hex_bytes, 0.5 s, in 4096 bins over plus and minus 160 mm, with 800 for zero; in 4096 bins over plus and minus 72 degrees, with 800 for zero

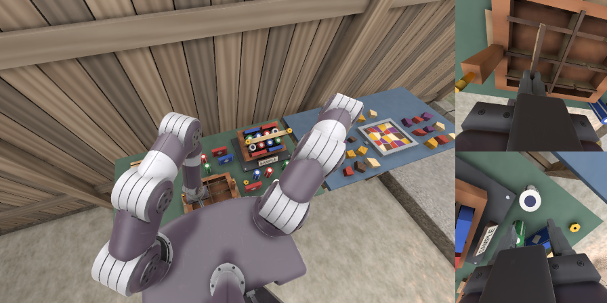R 398 807 449, 0 100 0, 88 0 -48, 57. L -134 827 218, 0 100 0, 95 0 31, 5. Base. Camera 906, 0 85 52, 100 0 0

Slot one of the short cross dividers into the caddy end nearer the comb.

80080080080080080063C811808846800800800FFF800800800
